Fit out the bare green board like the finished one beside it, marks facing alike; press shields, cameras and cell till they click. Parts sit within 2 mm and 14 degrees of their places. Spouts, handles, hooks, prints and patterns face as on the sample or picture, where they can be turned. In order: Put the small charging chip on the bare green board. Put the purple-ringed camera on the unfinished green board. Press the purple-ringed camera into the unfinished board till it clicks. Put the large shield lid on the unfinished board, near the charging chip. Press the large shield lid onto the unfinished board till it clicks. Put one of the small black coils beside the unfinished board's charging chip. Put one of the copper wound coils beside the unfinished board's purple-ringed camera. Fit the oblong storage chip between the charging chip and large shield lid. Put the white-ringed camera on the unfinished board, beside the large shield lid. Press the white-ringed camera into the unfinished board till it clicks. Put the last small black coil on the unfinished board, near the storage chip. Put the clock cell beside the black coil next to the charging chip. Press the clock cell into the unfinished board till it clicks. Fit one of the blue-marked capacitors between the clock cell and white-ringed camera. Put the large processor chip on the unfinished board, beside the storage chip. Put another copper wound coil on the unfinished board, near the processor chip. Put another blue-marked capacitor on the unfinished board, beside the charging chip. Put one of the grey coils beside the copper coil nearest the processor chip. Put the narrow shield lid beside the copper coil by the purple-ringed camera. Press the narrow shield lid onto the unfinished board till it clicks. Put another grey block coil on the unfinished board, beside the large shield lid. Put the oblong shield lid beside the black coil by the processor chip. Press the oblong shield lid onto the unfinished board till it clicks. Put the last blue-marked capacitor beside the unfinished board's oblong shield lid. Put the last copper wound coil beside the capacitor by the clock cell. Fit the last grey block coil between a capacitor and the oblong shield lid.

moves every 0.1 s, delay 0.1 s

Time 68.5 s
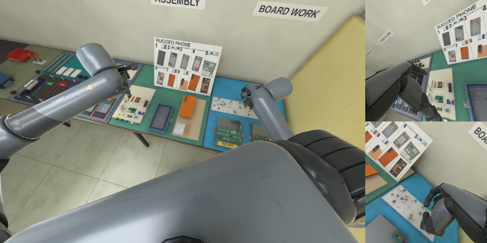C561 R582628350500600500514500599003t517533608i525560609m506544575r487540566e601601240 L437601349500600500535500406096t517513622i529394623m506393625r482393621e388565256

R484537525
R482544529
R481546531501501500500
R481543529
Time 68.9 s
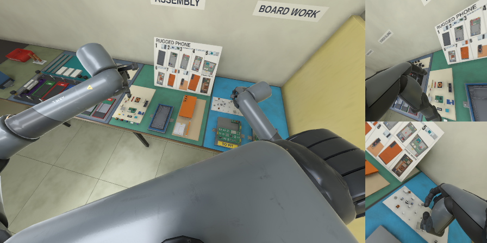C561 R575643360500600499513501599003t517533608i525560609m506544575r487540566e596606249 L437601349500600500535500406096t517513622i529394623m506393625r482393621e388565256

R483537525
R488527517
R493517510
R497507504
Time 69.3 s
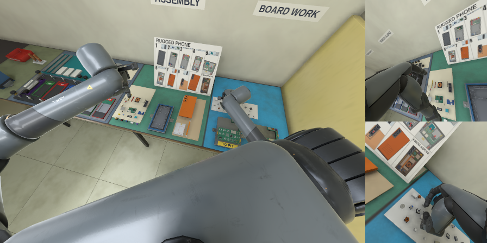C561 R568659371501600500514500599003t517533608i525560609m506544575r487540566e588611258 L437601349500600500535500406096t517513622i529394623m506393625r482393621e388565256

hold
hold
hold
R500503500500499501500
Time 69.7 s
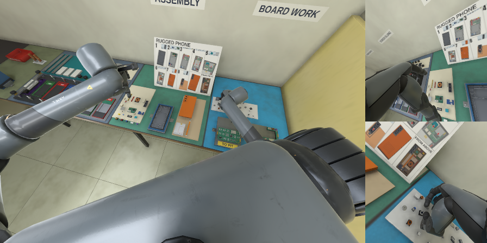C561 R568661373500600500514499599003t517533608i525560609m506544575r487540566e587611260 L437601349500600500535500406096t517513622i529394623m506393625r482393621e388565256

R500506500499498502500
R501508500
R500507500
R500507500
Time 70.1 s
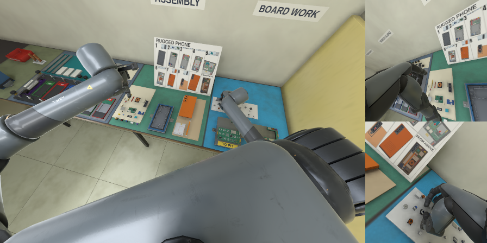C561 R568663373499600500512501599003t517533608i525560609m506544575r487540566e587611260 L437601349500600500535500406096t517513622i529394623m506393625r482393621e388565256

R500505500
R500503500
R500502500t500503500i500497500
Rt500505500i499495500
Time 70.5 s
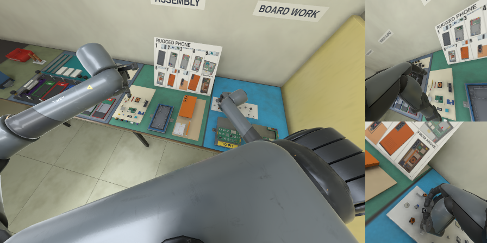C561 R568665373499600500512501599003t517533608i525560609m506544575r487540566e587611260 L437601349500600500535500406096t517513622i529394623m506393625r482393621e388565256

hold
Rt500504500i499495500
R500501499t501501498i500498498
Rt502503497i500496497m500500497r500500497
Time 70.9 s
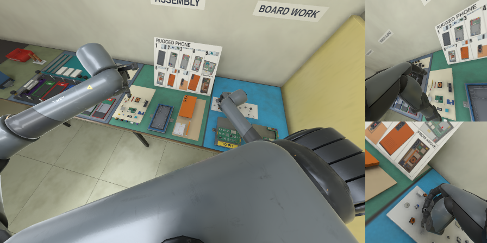C561 R568666373499600500512500599000t517535608i525557610m506544575r487540566e587611260 L437601349500600500535500406096t517513622i529394623m506393625r482393621e388565256

R500501500
R500498500t501505498i500495498m500500497r500500497
R500494500m500500497r500500497
R500491500
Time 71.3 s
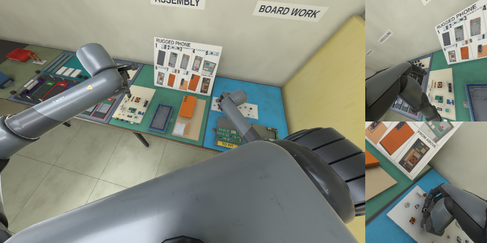C561 R568666372499600500512501599000t517535607i525557609m506544572r487540564e587611260 L437601349500600500535500406096t517513622i529394623m506393625r482393621e388565256

R500488499m500500497r500500497
R502486492500501500500
R505485483500502500500m500500497r500500497
R509488470500505500500
